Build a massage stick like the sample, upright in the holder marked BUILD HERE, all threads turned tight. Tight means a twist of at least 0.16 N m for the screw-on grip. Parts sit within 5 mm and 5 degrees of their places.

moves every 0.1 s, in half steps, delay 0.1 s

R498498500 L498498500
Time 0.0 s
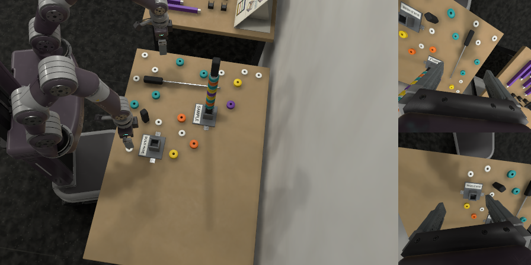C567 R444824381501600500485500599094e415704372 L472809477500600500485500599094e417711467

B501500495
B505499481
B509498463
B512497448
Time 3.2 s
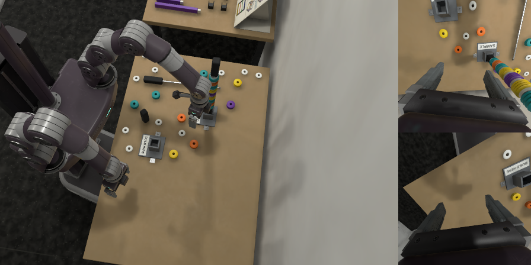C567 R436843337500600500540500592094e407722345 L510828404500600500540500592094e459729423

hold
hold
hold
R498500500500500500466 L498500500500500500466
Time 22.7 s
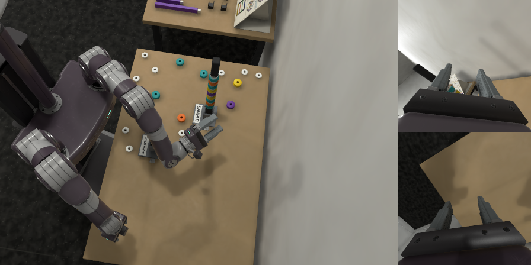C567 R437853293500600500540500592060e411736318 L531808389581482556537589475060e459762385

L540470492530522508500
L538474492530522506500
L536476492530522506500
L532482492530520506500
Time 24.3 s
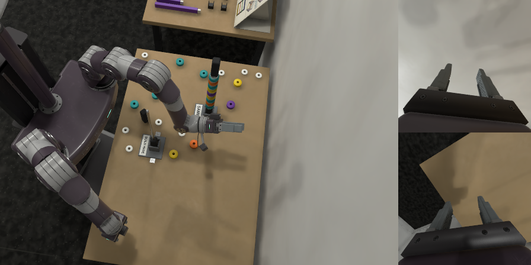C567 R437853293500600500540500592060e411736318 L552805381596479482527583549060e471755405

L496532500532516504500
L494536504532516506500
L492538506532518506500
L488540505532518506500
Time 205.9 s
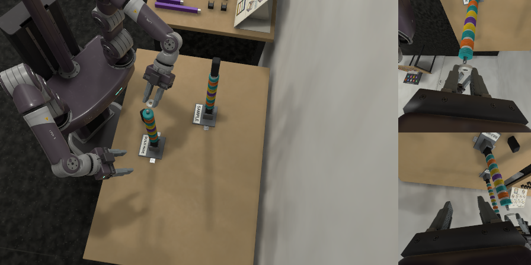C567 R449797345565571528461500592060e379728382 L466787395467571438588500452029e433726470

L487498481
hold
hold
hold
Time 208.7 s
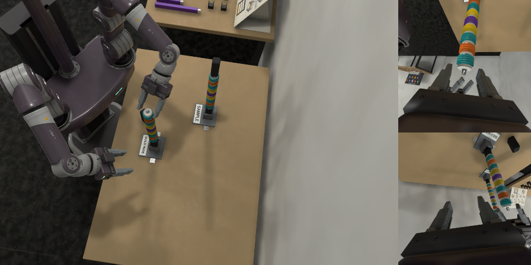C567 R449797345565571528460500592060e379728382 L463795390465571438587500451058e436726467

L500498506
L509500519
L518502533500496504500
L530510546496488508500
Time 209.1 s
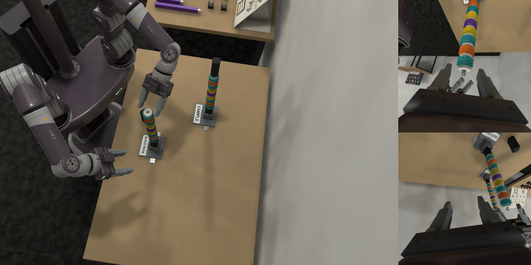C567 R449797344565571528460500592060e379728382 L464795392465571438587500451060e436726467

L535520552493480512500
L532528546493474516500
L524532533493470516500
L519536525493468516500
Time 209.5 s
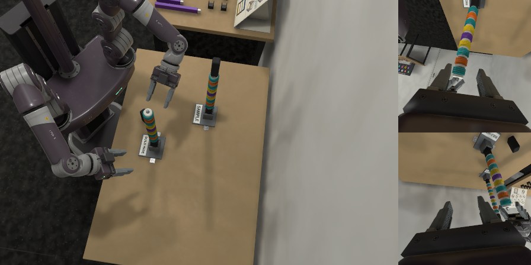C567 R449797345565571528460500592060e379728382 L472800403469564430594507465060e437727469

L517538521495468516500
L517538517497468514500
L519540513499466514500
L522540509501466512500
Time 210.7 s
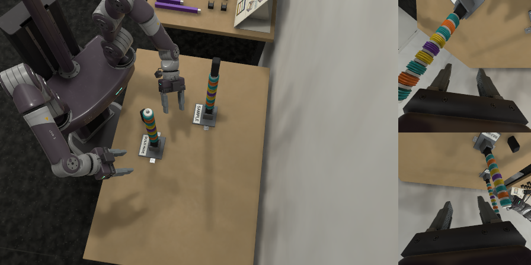C567 R449797345565571528461500592060e379728382 L486825407509565425588530536060e446731467

L518528493516468507500
L512526493518468507500
L506524494516470507500
L502522496514470509500
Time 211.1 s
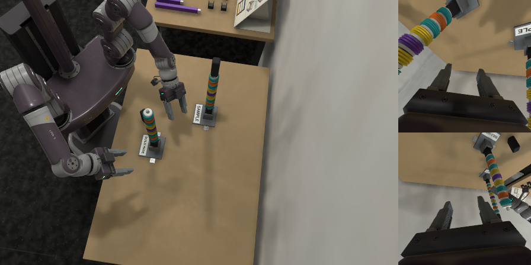C567 R449797345565571528461500592060e379728382 L491833405523576439573529563060e446732463

L498522498513468511500
L492522502513468511500
L486520507511468511500
L481520511509468513500
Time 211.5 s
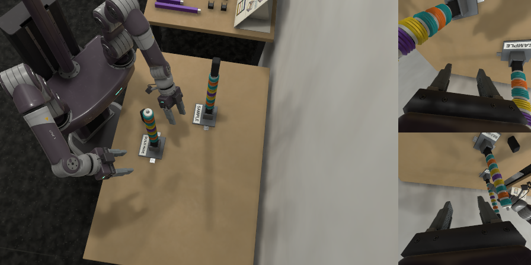C567 R449797345565571528461500592060e379728382 L490838404529583451556527579060e445733458

L477522513509470515500
L473522515509470515500
L469522516507468514500
L467520518507468514500
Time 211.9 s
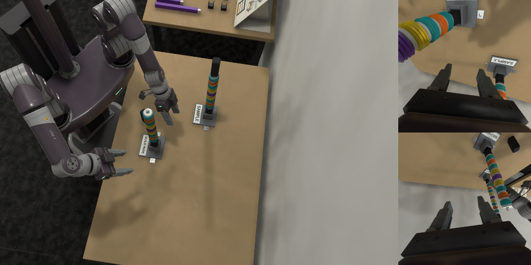C567 R449797344565571528460500592060e379728382 L485843407530589466529525592060e443734456

L465520520507470516500
L463520522507470516500
L463520524505470516500
L461518524505468516500
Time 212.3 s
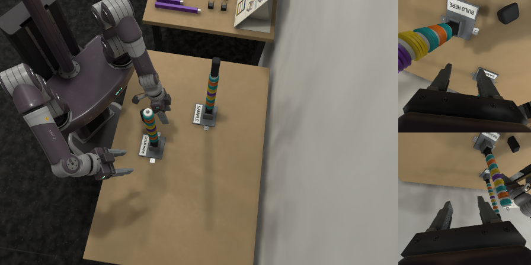C567 R449797344565571528460500592060e379728382 L477848412525594478503522597060e441735455

L459518524505468516500
L459518524505470516500
L457516524505470516500
L457516526505468516500
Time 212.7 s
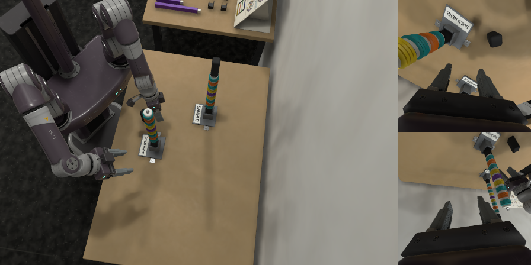C567 R449797345565571528460500592060e379728382 L468852416518597486477518596060e440736454

L457516526507468516500
L455516524507470516500
L455516524507470514500
L457518524507470514500
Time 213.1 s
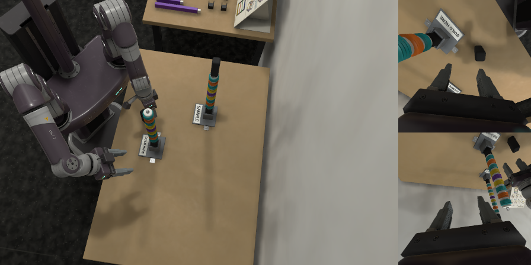C567 R449797345565571528460500592060e379728382 L459855422509599494453509588060e439736452

L459520522505472512500
L469522516505480510500
L479522511504488506500
L490514505
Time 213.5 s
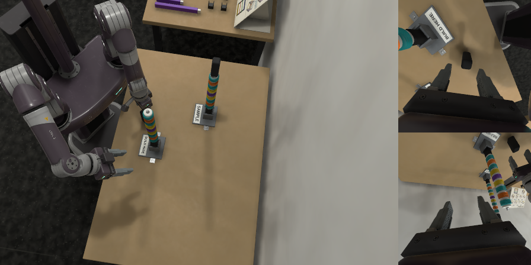C567 R449797345565571528461500592060e379728382 L451860425501600500438500578060e440738448

L498504504500498502500
hold
hold
hold
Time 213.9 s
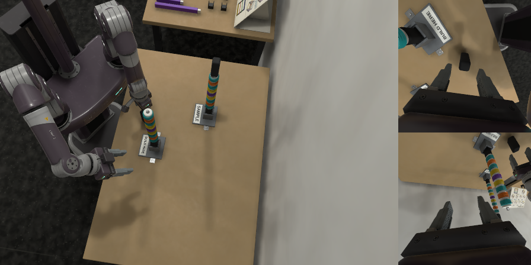C567 R449797345565571528460500592060e379728382 L451862426500600500436500577060e440739447

L498506502
L498518502500498500500
L498534502
L500546502498498500500
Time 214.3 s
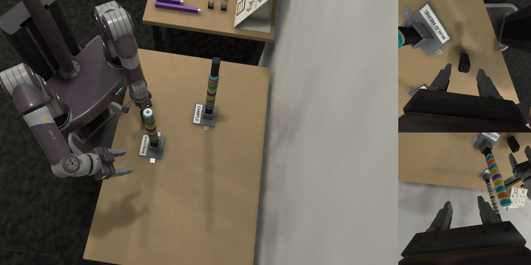C567 R449797345565571528461500592060e379728382 L450865426500600501436499576060e441740445

L500544502
Re500498500 L500534502e509530480
L498518502e502518492
Le500506498
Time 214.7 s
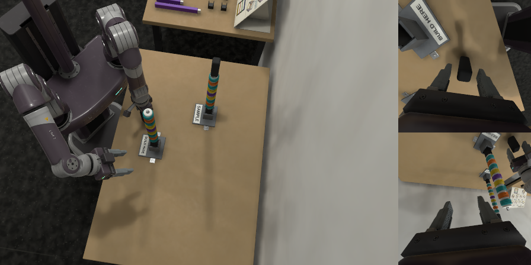C567 R449797344565571528461500592060e379728382 L450874426500600500435500576060e445747438

hold
L500498502
L500500502500498500460
L500500502500498500460
L500498502500500500476
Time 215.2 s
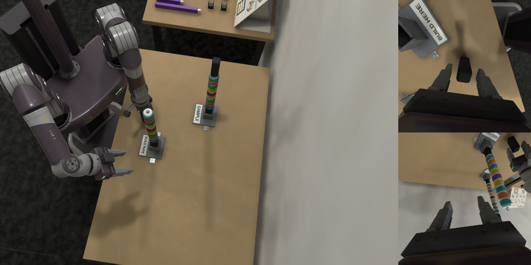C567 R449797344565571528460500592060e379728382 L450874426500600500435500576043e445748438

hold
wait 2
R500496502
R500490502e500492502 L500492500e498492502
R498482502e500482502 L500482500e498482502
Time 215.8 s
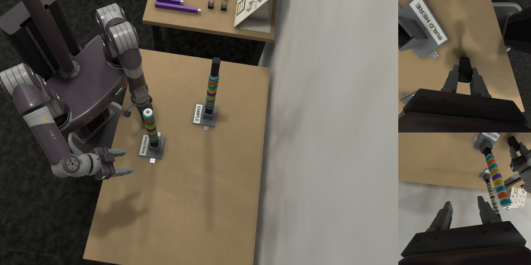C567 R449797344565571528461500592060e379728382 L450874426500600500435500576029e445748438

R498474502e500472500 L498472502e498474500
R500466502e500464500 L498464502e500466498
R500458502e500458502 L500458502e500460498
R500452502e498456504 L500452502e498454502
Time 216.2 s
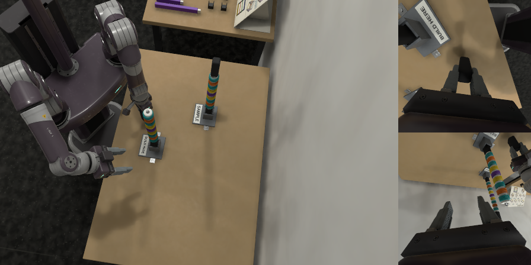C567 R449792344565571528461500592060e379722382 L450868426500600500435500576029e445743438

R498446502e498456506 L500446502e493448510
R498448504e498456504 L500448502e496450508
R498454504e500456502 L498454502e498456500
R500454502e500456502 L498456502e498456498
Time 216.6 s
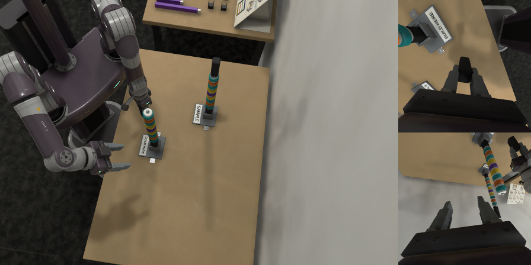C567 R449781345565571528461500592060e378713382 L450857426500600500435500576029e444732440

R500454500e500458502 L500456502e500456500
R500458502e500458500 L500458502e500460498
R500458502e500458500 L500458502e500460498
R500460502e500458500 L500460502e500460498
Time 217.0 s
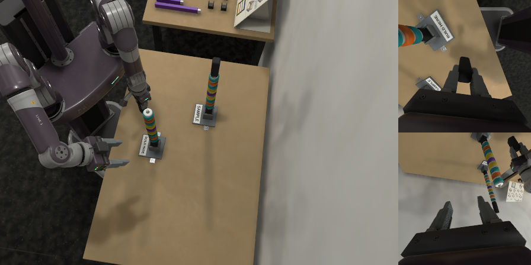C567 R449771344565571528461500592060e378704382 L450848426500600500435500576029e444722439

R498458502e500458502 L498458502e498460500
R498458504e500458502 L498458502e498458498
R498456504e500458502 L500456502e498458500
R500458502e500458500 L500458502e500460500
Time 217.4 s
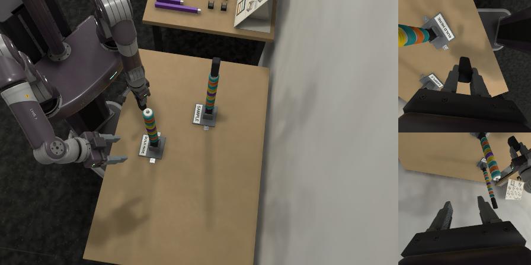C567 R449762344565571528461500592060e378694382 L450839426500600500435500576029e444713439

R500456502e500458500 L500458502e500458500
R500454502e500458502 L500456502e498456500
R498458502e500458502 L498458502e498458500
R498458502e500458500 L498458502e498460498
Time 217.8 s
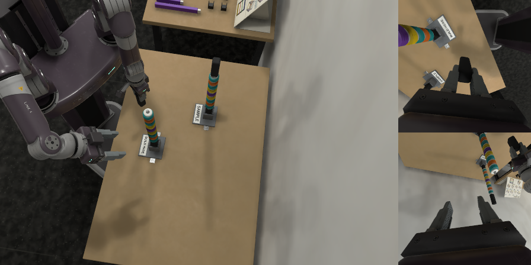C567 R449754345565571528461500592060e378685382 L450831426500600500435500576029e444704439

R498458502e500458500 L500458502e500458498
R500456502e500458502 L500456502e500456500
R500458502e500458502 L500456502e498458500
R500456504e500458502 L498458502e498458500
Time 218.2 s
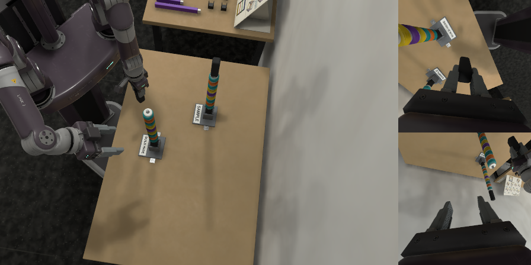C567 R449744344565571528461500592060e379676382 L450820426500600500435500576029e444695439

R498458504e500458502 L498460502e498460498
R498458502e500458500 L500458502e500460498
R498456502e500458500 L500456502e500458500
R500458502e500458500 L500458502e500460500
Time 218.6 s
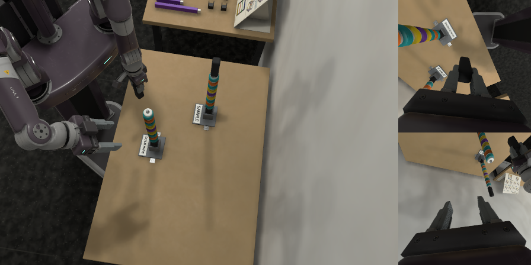C567 R449735344565571528461500592060e378667382 L450811426500600500435500576029e444686439

R500464502e502458498 L498464502e500464494
R500474504e502464498 L498472502e503472490
R498482502e500476500 L500482500e502482494
R498490502 L500490500
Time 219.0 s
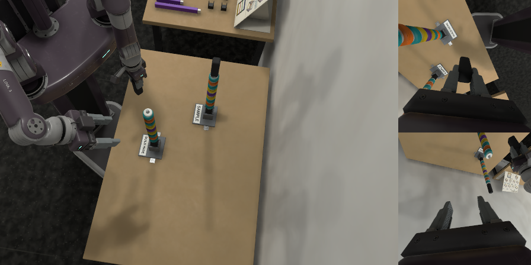C567 R449727345565571528460500592060e379658382 L450804426500600500435500576029e445678438

hold
hold
hold
hold
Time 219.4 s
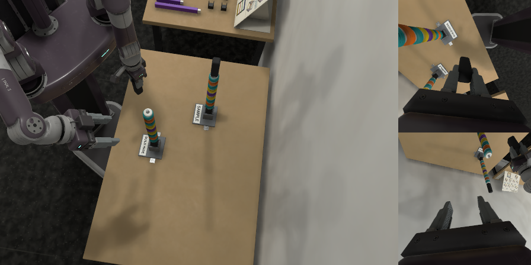C567 R449727344565571528460500592060e379657382 L450803426500600500435500576029e445677438

L500488498500496500500
L500476492500490500500
L499456482500482498500
L500440472500476498500
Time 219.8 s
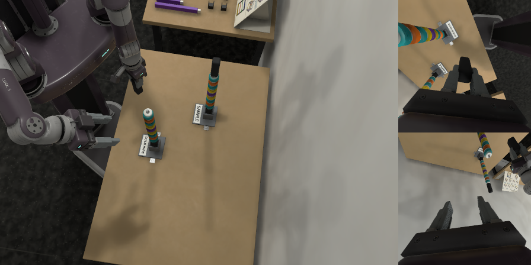C567 R449727344565571528460500592060e379657382 L450799424500600500431500572029e444676439

L506430462500470500500
L514426457500464500500
L521424451500462500500
L527428447500464500500
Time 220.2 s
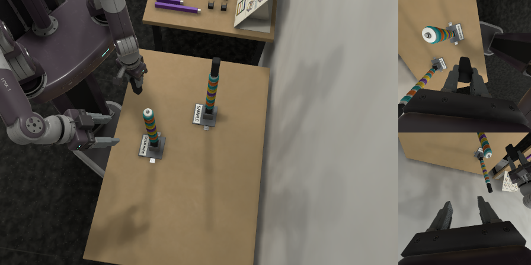C567 R449726345565571528460500592060e379657382 L452784416500600500415500553029e439667446

L531436444500464500500
L535444440500464500500
L535456442500466500500
L531470448500470498500
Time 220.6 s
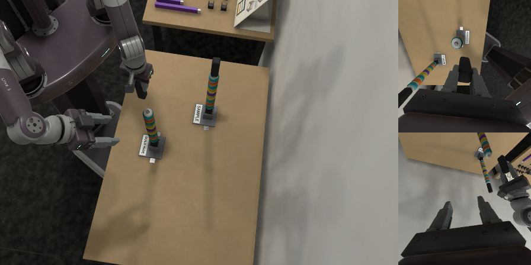C567 R449726345565571528461500592060e379657382 L460771403500600501404500528029e439664447

L520488465498480498500
L509502484498490500500
L504506494
L502504498500498500500
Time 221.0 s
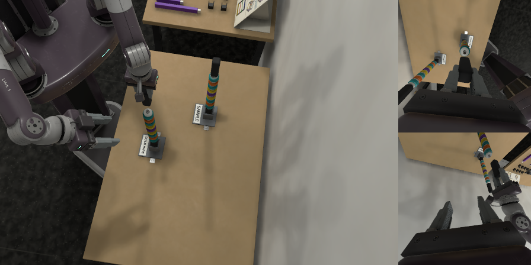C567 R449727344565571528461500592060e379657382 L463769396500600501401500515029e441666443

hold
R500498502
hold
hold
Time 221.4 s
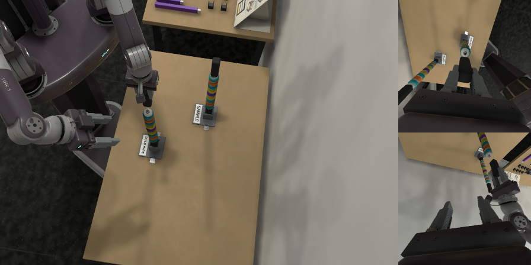C567 R449726344565571528460500592060e379657382 L464770395500600501401500515029e442667442

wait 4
L498500500
L498502496
L498504492
L497506490
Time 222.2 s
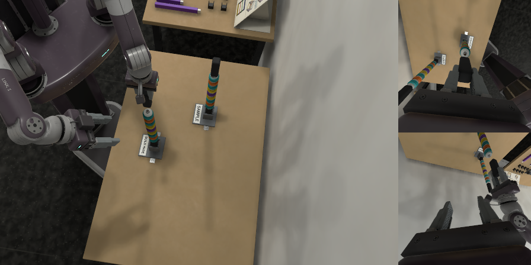C567 R449726344565571528460500592060e379657382 L464770395500600501401500515029e442667441

L497510490
L496514492
L496512494
L498510498
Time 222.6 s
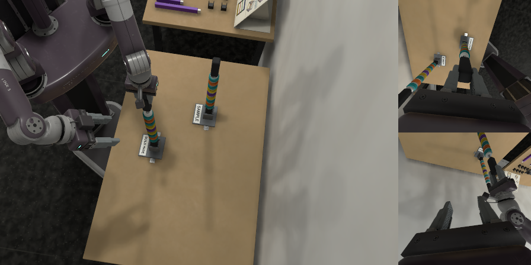C567 R449726344565571528461500592060e379657382 L463773392500600501401500515029e443669438

L500506502498500500500
L500504502
L500504504
L498504504
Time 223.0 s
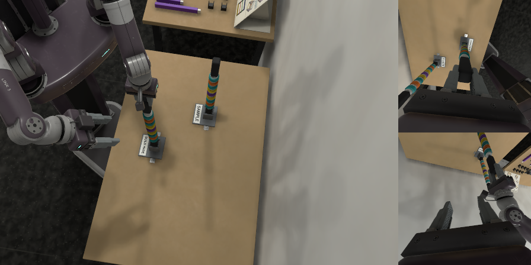C567 R449726344565571528460500592060e379657382 L463775391500600500401500515029e443670437

L498504502
L500504502
L500502502
L500502502
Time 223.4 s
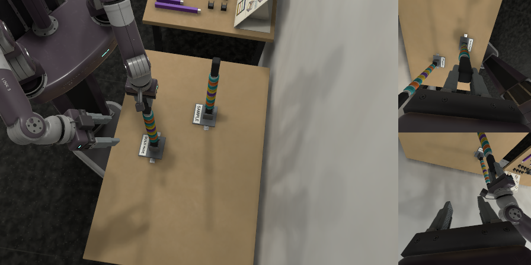C567 R449726344565571528460500592060e379657382 L463776391500600500401500515029e443670437

hold
hold
L500502504500512498500
L500502504500530498500
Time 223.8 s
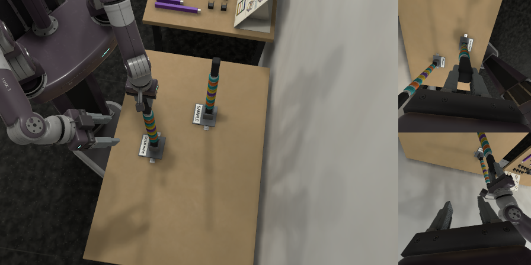C567 R449726344565571528460500592060e379657382 L463776391500600500401500515029e444670436

L500502504500562498500
L500502502500594498500
L500502502500608500500
L500502502498610500500
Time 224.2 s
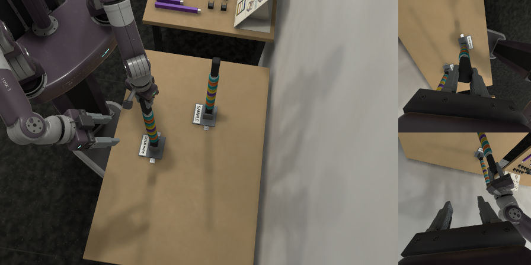C567 R449726344565571528460500592060e379657382 L463776391500600500423500564029e443670436

L500502502498612500500
L500502502498612500500
L500502502498612500500
L498502502498610500500
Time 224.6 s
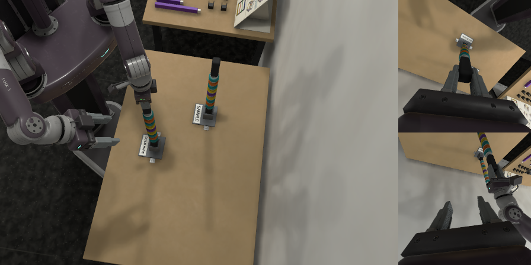C567 R449726344565571528460500592060e379657382 L463776392500600501496499600029e443670436

L498502502498610502500
L498502502498612502500
L498502502498612502500
L498502502500612502500
